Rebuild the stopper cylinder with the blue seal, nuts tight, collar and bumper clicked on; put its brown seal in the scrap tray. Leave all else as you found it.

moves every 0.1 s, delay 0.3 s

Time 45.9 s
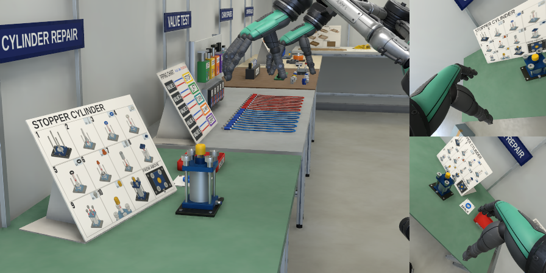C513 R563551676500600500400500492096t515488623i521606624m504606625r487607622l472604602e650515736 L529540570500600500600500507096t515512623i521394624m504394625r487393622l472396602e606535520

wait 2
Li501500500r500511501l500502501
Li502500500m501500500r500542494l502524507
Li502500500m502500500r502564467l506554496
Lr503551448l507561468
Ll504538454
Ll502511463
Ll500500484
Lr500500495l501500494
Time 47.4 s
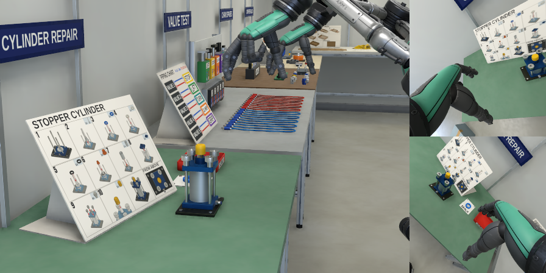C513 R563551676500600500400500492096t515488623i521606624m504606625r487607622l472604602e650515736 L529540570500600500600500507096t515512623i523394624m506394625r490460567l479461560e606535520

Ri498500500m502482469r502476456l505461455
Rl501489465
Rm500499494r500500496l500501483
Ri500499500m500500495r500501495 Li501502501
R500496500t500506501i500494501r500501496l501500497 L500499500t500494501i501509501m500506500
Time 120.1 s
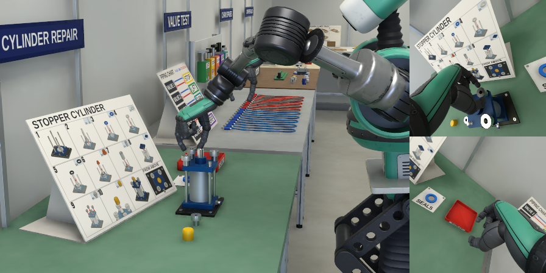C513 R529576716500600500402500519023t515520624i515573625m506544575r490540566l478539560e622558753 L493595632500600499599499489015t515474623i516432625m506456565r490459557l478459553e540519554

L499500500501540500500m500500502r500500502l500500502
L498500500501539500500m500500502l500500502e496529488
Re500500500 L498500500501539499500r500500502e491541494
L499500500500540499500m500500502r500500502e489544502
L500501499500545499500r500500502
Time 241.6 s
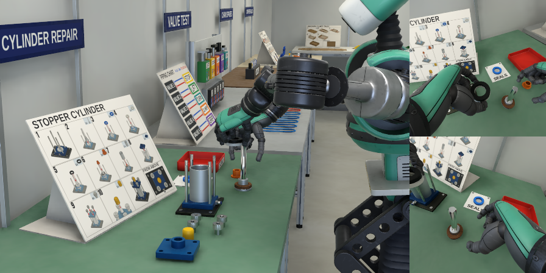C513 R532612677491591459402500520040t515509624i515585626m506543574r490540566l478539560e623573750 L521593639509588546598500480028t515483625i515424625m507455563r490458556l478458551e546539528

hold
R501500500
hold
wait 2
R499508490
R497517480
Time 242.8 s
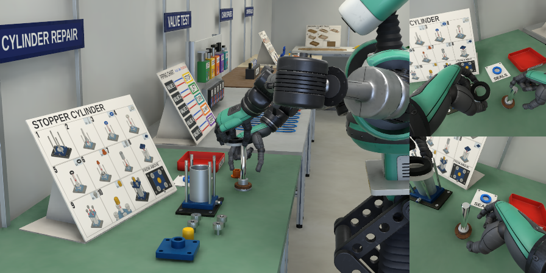C513 R531619669491590458402500520040t515509624i515585626m506543574r490540566l478539560e620582747 L521593640509589546598500480028t515483625i515424625m507455563r490458556l478458551e546539528

R500516493
R500510496
hold
hold
Rt500503500i500498500
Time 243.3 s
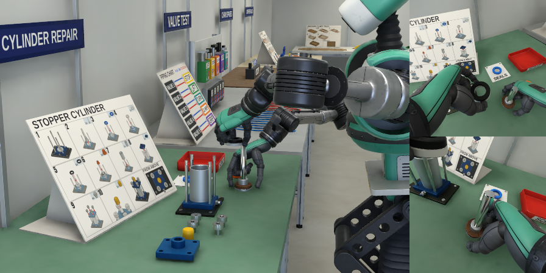C513 R530628662491591459402500520040t515509624i515585626m506543574r490540566l478539560e616591741 L521593640509589546598500480028t515483625i515424625m507455563r490458556l478458551e546539528

Rt500508500i500493500
Rt500512500i500489500
Rt500511500i500489500
Rt500502500i500497500l501500499
Rt500504499i501495499m500500497r500500497l501501498
Rt500508498i501492498l501500497
Rt500508499m500500497r500500497l501500497
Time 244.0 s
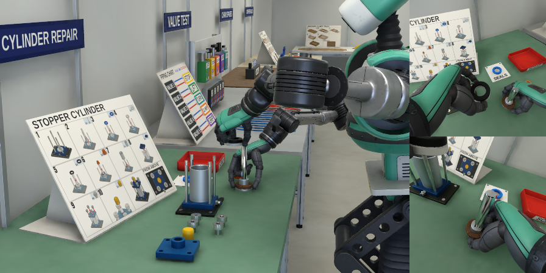C513 R530628662491591459402500520029t515517625i515578626m506543574r490540566l478539560e616592741 L521593640509589546598500480028t515483625i515424625m507455563r490458556l478458551e546539528

R500499500t500512498i501488498m500500497r500500497l501500497
R500493500m500500497r500500497
R500485500m500500497r500500497l500500498
R500481500t501511499m500500497r500500497l500500498
R500480500e495491504
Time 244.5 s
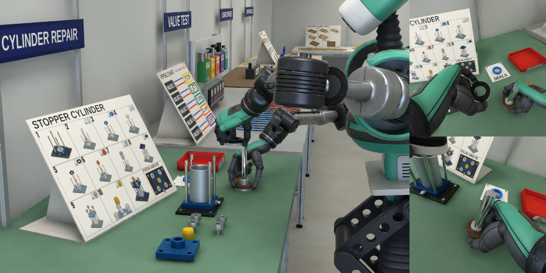C513 R530628662491591459402500520028t515517624i515577625m506543570r490540562l479539556e616592741 L521593640509589546598500480028t515483625i515424625m507455563r490458556l478458551e546539528

R500476500m500500497r500501497l500501498
R500469500
R500463500
R499457500m500501498r499501499l500501499
R499454500
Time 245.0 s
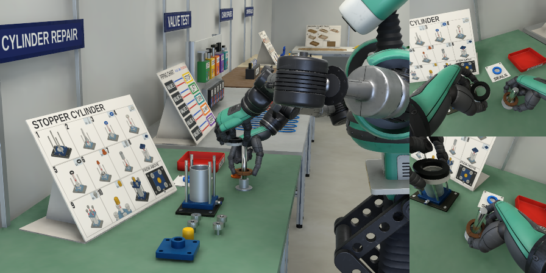C513 R530617663491591459402500520028t515517624i515576625m506543565r490540558l479540553e614589742 L521593640509589546598500480028t515483625i515424625m507455563r490458556l478458551e546539528

R498457504
R490475518m500501499r500502499l500501499
R481494534
R476508543
R474514545500500500500
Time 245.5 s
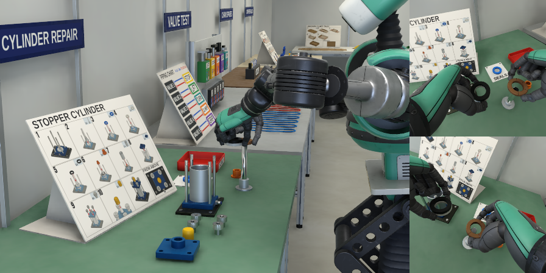C513 R529596664491591459402499520028t515517624i515576625m506544563r490541557l478541551e606584743 L521593640509589546598500480028t515483625i515424625m507455563r490458556l478458551e546539528

R474516545
R474516545501500500500
R475516545
R475516545501500500500
R474516545
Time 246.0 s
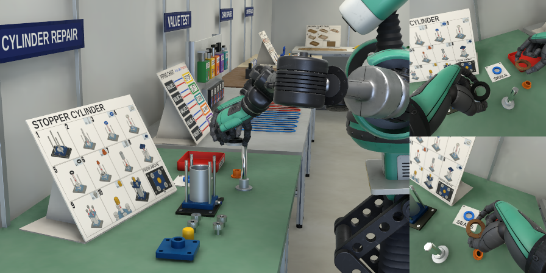C513 R515601687492591460402500520028t515517624i515576625m506545562r490543556l478542551e613579747 L521593640509589546598500480028t515483625i515424625m507455563r490458556l478458551e546539528

R475517543501501500500
R479520538e492503497
R483522529
R490525517501500501500
R497526505 Lt502488498r499499499
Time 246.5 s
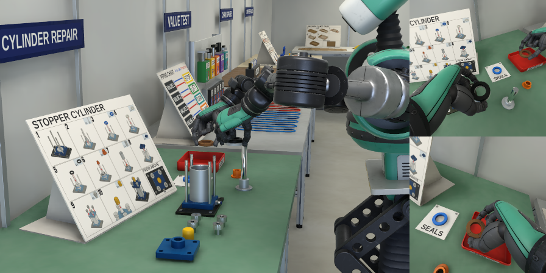C513 R501610710493592461402501520028t515517624i515576625m506545562r490543556l478542551e611580746 L521593640509589546598500480028t515483625i515424625m507455563r490458556l478458551e546539528

R500517501
R501506499
hold
hold
hold
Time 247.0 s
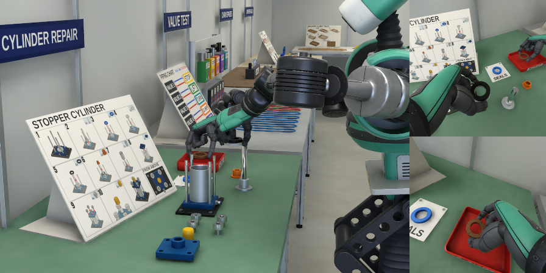C513 R498622717492592461402500519028t515517624i515576625m506545562r490543556l478542551e609583744 L521593640509589546598500480028t516483624i515424625m507455563r489457556l478458551e546539528

R500502500
R500504500
R500505500
R500505500
R500505500
R500506499 Lt499488498
